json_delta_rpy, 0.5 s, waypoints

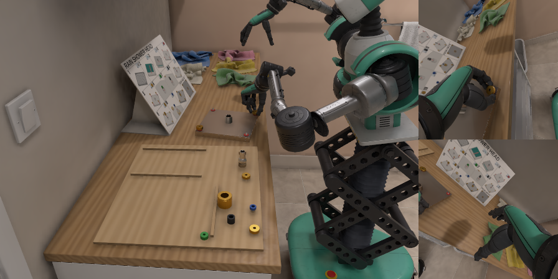R 400 -328 239, 0 0 -100, 100 0 0, 96, tips 15 -12 123, 21 106 124, 4 106 125, -13 107 122, -28 104 102. L 404 -89 36, 0 0 -100, -55 84 0, 21, tips 17 -31 123, 24 -67 125, 6 -66 124, -9 -40 61, -21 -40 55. Base. Camera 446 1185 625, 10 -87 -49, -100 -10 -3

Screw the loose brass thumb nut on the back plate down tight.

{"right": {"position": {"x": 0.0, "y": 0.0, "z": -0.1}}, "left": {"position": {"x": 0.1, "y": -1.6, "z": -0.5}, "rotation": {"roll": 0.2, "pitch": 0.0, "yaw": 60.5}, "grip": 0.25, "thumb": {"thumb_x": -2.0, "thumb_y": 4.0, "thumb_z": 1.0}, "index": {"index_x": -1.1, "index_y": 0.1, "index_z": -0.1}, "middle": {"middle_x": 1.2, "middle_y": 0.4, "middle_z": 1.2}, "ring": {"ring_x": 0.0, "ring_y": 0.0, "ring_z": 5.0}, "little": {"little_x": 0.0, "little_y": 1.0, "little_z": 4.0}}}
